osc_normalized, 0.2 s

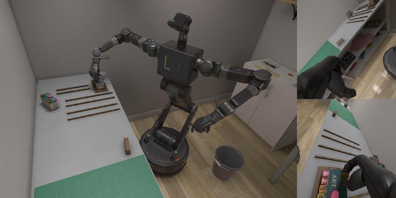R 303 -580 920, 0 0 -100, 85 53 0, 17, tips 15 29 125, 23 60 125, 6 62 125, -11 43 56, -22 42 51. L 326 377 968, 0 0 -100, -64 77 0, 52, tips 15 -1 124, 15 -93 125, 6 -44 74, -9 -40 66, -21 -39 60. Base. Camera 1196 576 1811, -66 -45 -61, -60 80 6

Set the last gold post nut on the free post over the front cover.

[0.004, 0.003, -0.002, 0.006, 0.006, -0.454, 0.97, 0.000, 0.000, 0.000, 0.000, 0.000, 0.000, 0.000, 0.000, 0.000, 0.000, 0.000, 0.000, 0.000, 0.000, 0.000, 0.000, 0.000, 0.000, 0.000, 0.000, 0.000, -0.09, 0.000, 0.000, 0.000, 0.000, 0.000, 0.000, 0.000, 0.000, 0.000, 0.000, 0.000, 0.000, 0.000, 0.000, 0.000, 0.000, 0.000, 0.000]
